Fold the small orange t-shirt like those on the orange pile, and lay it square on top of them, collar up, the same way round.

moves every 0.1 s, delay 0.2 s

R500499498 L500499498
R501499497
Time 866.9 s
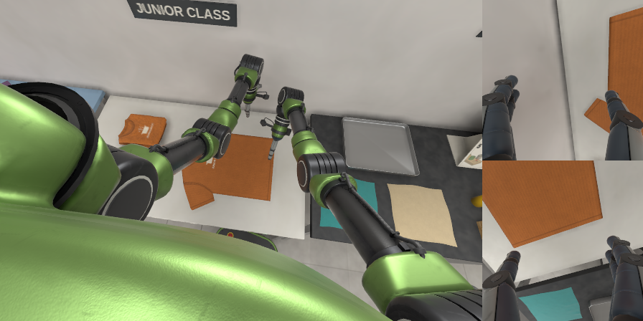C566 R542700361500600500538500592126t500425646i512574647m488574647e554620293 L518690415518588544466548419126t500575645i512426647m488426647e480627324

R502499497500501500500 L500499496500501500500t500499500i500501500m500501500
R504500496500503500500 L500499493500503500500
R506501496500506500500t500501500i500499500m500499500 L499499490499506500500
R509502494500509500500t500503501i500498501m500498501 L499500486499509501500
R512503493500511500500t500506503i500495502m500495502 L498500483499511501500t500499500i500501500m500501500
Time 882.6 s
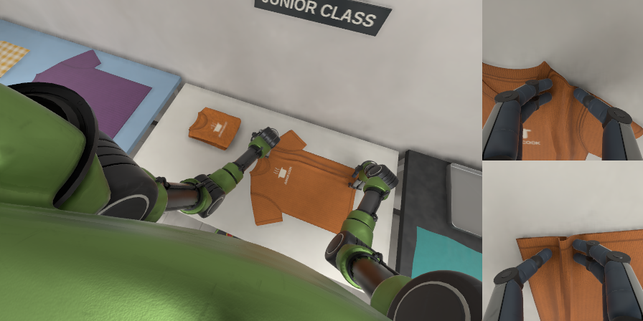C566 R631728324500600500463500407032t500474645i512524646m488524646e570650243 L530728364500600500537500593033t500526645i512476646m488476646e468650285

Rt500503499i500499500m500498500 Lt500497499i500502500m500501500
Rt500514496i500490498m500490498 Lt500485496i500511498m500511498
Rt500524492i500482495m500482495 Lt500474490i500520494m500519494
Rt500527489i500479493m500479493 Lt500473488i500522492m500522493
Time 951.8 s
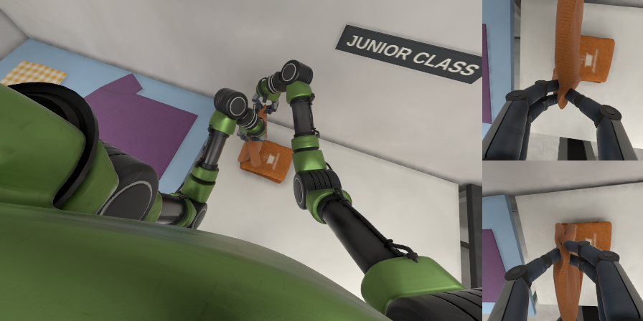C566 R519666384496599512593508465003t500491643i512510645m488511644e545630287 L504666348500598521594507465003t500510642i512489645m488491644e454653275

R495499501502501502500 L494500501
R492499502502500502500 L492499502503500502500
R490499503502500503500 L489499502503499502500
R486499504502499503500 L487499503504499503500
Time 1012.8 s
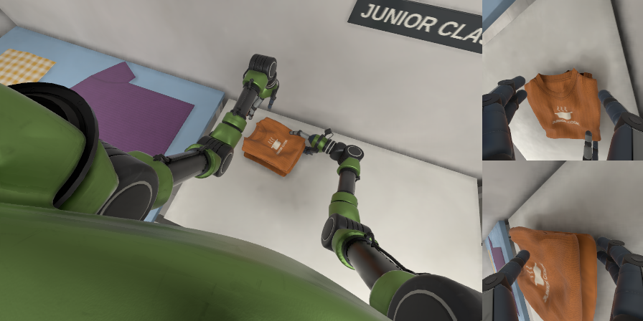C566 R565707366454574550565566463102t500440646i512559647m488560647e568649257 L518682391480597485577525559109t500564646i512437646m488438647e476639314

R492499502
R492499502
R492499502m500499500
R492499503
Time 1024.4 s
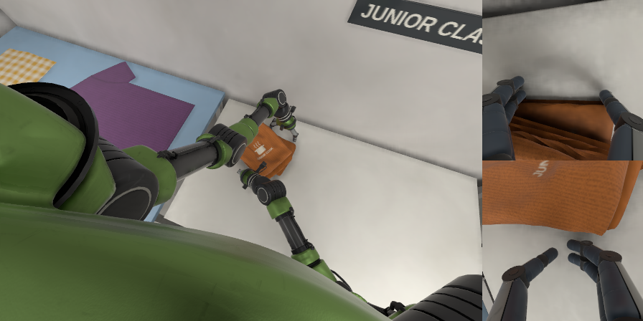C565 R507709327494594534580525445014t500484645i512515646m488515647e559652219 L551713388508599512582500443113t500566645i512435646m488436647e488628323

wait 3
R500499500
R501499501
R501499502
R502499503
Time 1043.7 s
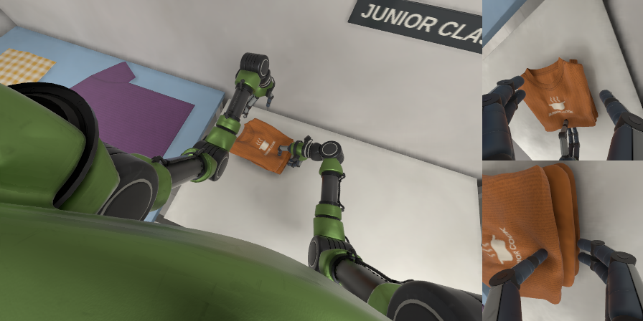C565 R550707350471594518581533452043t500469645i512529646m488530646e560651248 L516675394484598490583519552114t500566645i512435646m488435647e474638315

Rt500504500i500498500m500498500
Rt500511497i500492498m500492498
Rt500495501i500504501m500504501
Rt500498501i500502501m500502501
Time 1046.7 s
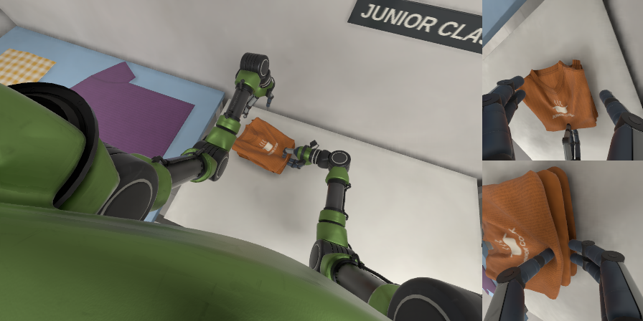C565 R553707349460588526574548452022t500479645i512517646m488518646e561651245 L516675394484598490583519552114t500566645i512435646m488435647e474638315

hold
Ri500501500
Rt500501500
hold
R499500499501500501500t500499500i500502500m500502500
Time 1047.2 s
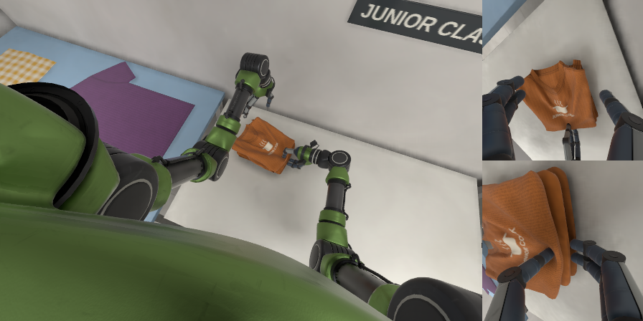C565 R553707349460588526574548452024t500478646i512519647m488520647e561651245 L516675394484598490583519552114t500566645i512435646m488435647e474638315

R500500499502500503500
R501500498504500506500t500496500i500504500m500504500
R502498498505500508500
R502497498506500509500t500494500i500505500m500504500
R502496498506500508500m500504500
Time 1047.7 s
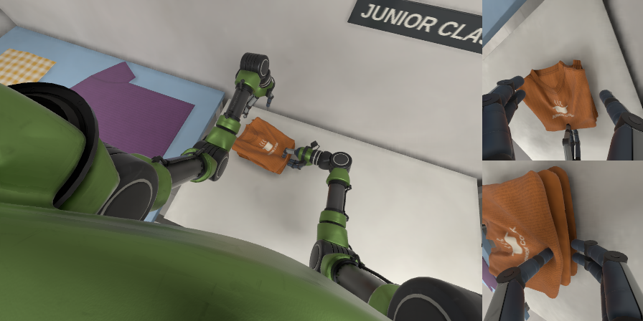C565 R553707349456585528572552454028t500477646i512522647m488522647e561651245 L516675394484598490583519552114t500566645i512435646m488435647e474638315

R502496497505500507500t500496500i500505500m500505500
R503496497504500506500t500497500i500504500
R503495498503500505500t500496500i500505500m500505500
R503494498502500504500
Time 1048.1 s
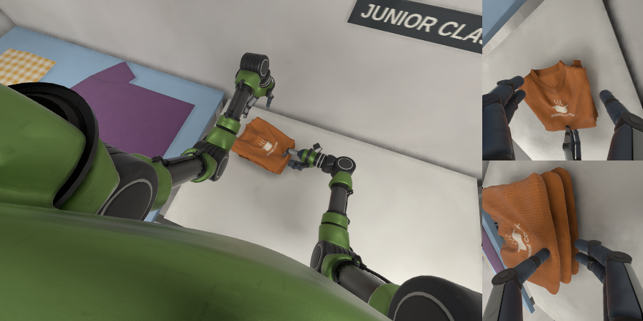C565 R553706348449579533567561457038t500471646i512527647m488527647e562651244 L516675394484598490583519552114t500566645i512435646m488435647e474638315

R503494497502500503500t500496500i500504500m500504500
R504493497t500497500i500503500m500503500
R504492496t500497500i500504500m500503500
R503492497
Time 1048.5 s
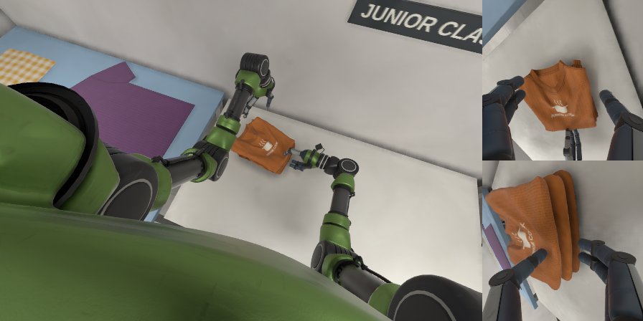C565 R554705348445576535564565459047t500467646i512531647m488531647e562651244 L516675394484598490583519552114t500566645i512435646m488435647e474638315

R503492497500500499500t500496500i500504500m500504500
R505491497500500498500
R506489496500500496500t500496500i500504500m500505500
R507487495500500496500t500497500
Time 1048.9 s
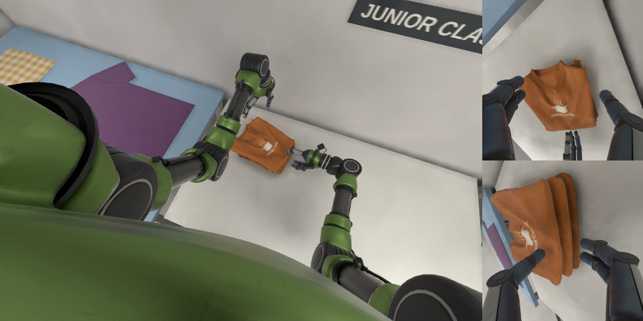C565 R556702347445576535564565459053t500464646i512535647m488534647e562651243 L516675394484598490583519552114t500566645i512435646m488435647e474638315

R508486494500500495500t500496500i500505500m500505500
R508486494500500495500t500496500
R508486495500500495500t500496500i500504500m500504500
R508486495499500495500t500496500i500504500m500504500
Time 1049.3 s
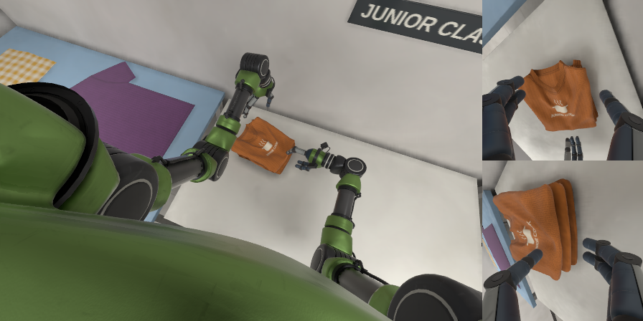C565 R558698346449578535567562459062t500460646i512539647m488539647e561652242 L516675394484598490583519552114t500566645i512435646m488435647e474638315

R508486495499500495500t500495500i500505500m500505500
R508487495499500495500
R508487495500500494500t500496500i500504500m500504500
R508488495500500494500t500496500i500504500m500504500
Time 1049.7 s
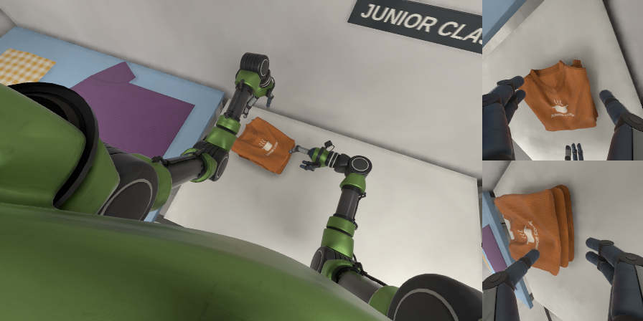C565 R561694344454581535570558458071t500455646i512544647m488544647e561652240 L516675394484598490583519552114t500566645i512435646m488435647e474638315

R508488495499500494500t500495500i500505500m500505500
R508489495499500494500i500505500m500505500
R508489495499500494500t500496500i500504500m500504500
R507491495
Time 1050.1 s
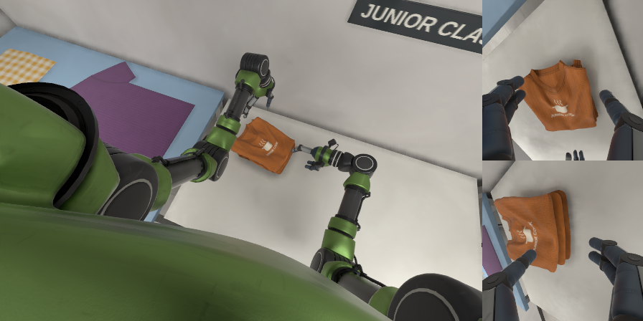C565 R564691343459584534574553458081t500450646i512548647m488548647e560652239 L516675394484598490583519552114t500566645i512435646m488435647e474638315

R505493497500500497500
R502496498500500498500
hold
hold
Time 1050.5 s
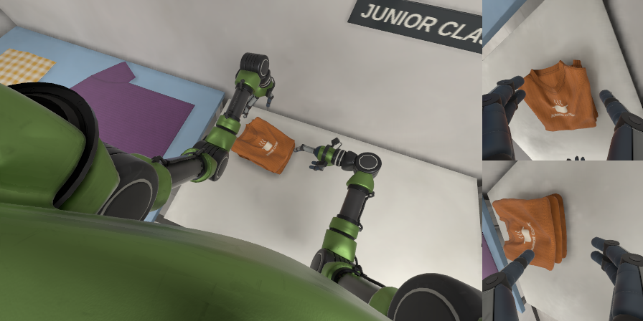C565 R566688342463587534576549458086t500447646i512551647m488551647e560652238 L516675394484598490583519552114t500566645i512435646m488435647e474638315

hold
R501499498i500501500m500501500 L497499499500501500500
R502498497t500498500i500503500m500503500 L495498498t500501500i500499500m500499500
R504495494 L490497497500502499500
R505493492t500495500i500505500m500505500 L485495497501503499500t500502500i500498500m500498500
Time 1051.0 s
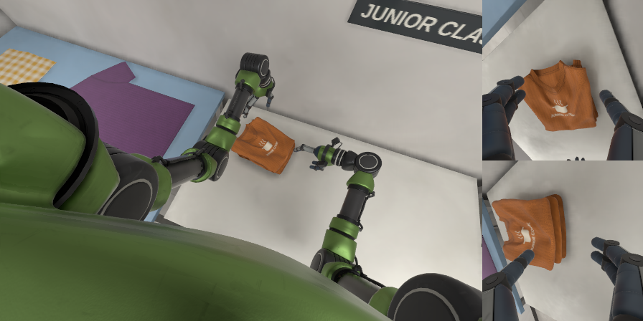C565 R566688342464587534577548458087t500447646i512551647m488551647e560652238 L516675394484598490583519552114t500566645i512435646m488435647e474638315

R508491488 L478494495501505498500
R511489485500500499500t500495500i500504500m500504500 L472493494502506497500t500502500i500497500m500497500
R513487482t500496500i500504500m500504500 L468492492502507497500
R514486481499500499500t500495500i500505500m500505500 L465491491502508497500t500502500i500497500m500497500
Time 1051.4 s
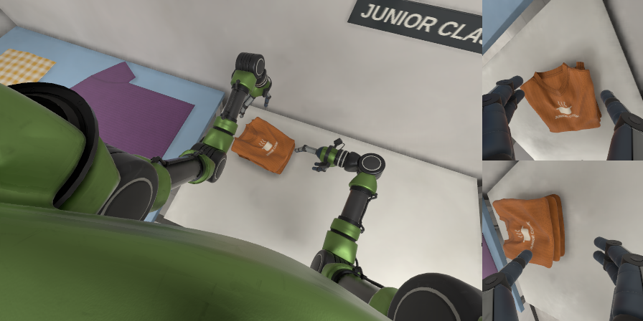C565 R568686340464587534577548458095t500443646i512556647m488555647e560652237 L512674394484598491585518549117t500568645i512433646m488433647e472640314

R515486480499500499500t500496500i500505500m500505500 L464491489501508497500
R515485479t500495500i500505500m500505500 L463491488501508496500t500502500i500498500m500498500
R516486478t500496500i500504500m500504500 L464491487501508496500
R516486478499500499500t500495500i500505500m500505500 L464491486501508496500t500502500i500499500m500499500
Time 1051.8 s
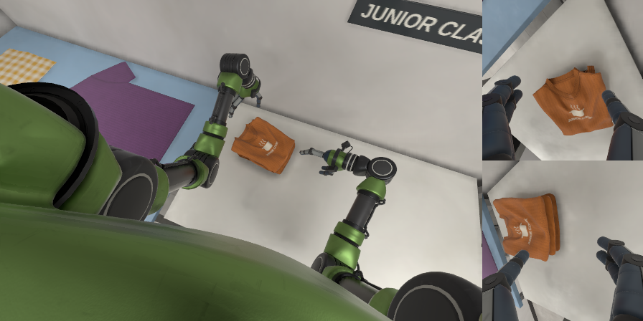C565 R573682334465587534577548457105t500438646i512560647m488560647e560653235 L501672391487599494590514542123t500570645i512430646m488430647e466643310

R516487478t500496500 L465491485501508497500m500499500
R515487478t500495500i500505500m500505500 L465492484501508497500t500502500i500499500m500499500
R515487478499499499500 L466492483501508497500m500499500
R515488478t500496500i500504500m500504500 L466493482501508496500i500498500m500499500
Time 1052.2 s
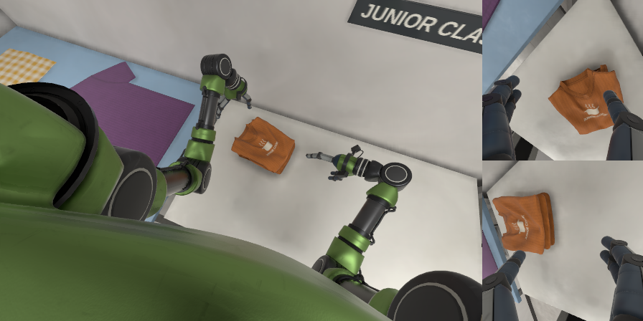C565 R578678327466588533577547457116t500433646i512566647m488566647e559653234 L490669387491600497593509534126t500573645i512429646m488428647e461646305

R516488478 L466493481501507496500t500501500m500499500
R516489477499500499500t500497500i500503500m500503500 L466493480501507497500m500499500
R515489478 L468493480500507497500i500500501
R513490479499500498500t500498500i500502500m500502500 L471494480500507497500
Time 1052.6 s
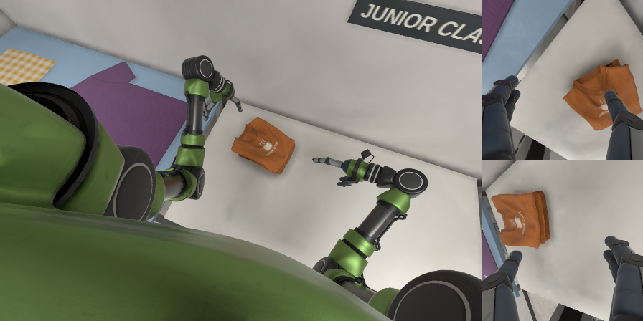C565 R583674321466588532578546457126t500428646i512571647m488571647e559653233 L479667382495600499596505526126t500574645i512427646m488427647e456648301

R511491482 L475495482500506497500
R509493486 L480496485500505498500
R507495489 L486497489
R505496493 L490497492500502500500
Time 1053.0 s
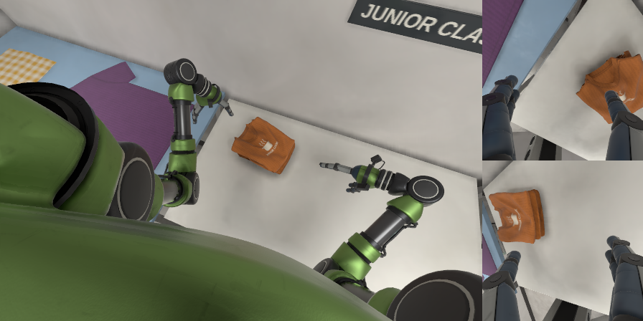C565 R588671314467589532579544457126t500425646i512574647m488574647e559653232 L470665376499600500598501519126t500575645i512426647m488426646e453649297

hold
hold
hold
hold
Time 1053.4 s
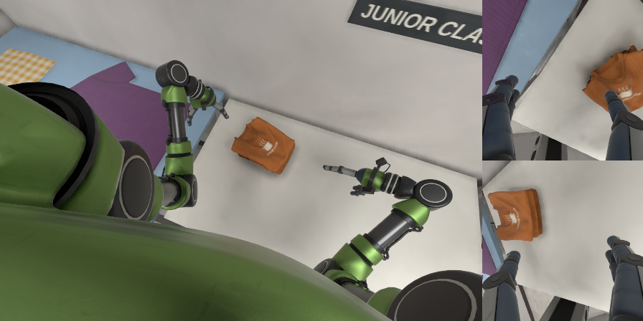C565 R590669312468589532579544457126t500425646i512574647m488574647e559653232 L466664374500600500599500516126t500575645i512426647m488426646e452650295

hold
hold
hold
hold
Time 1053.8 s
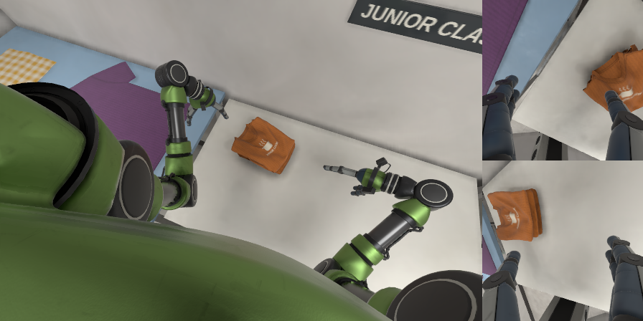C565 R590669311468589532579544457126t500425646i512574647m488574647e559653232 L466664373500600500599500516126t500575645i512426647m488426646e452650295

hold
hold
hold
hold
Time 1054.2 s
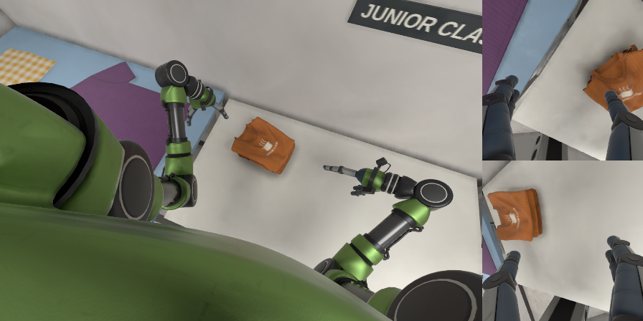C565 R590669311468589532579544457126t500425646i512574647m488574647e559653232 L466664373500600500599500516126t500575645i512426647m488426646e452650295

done
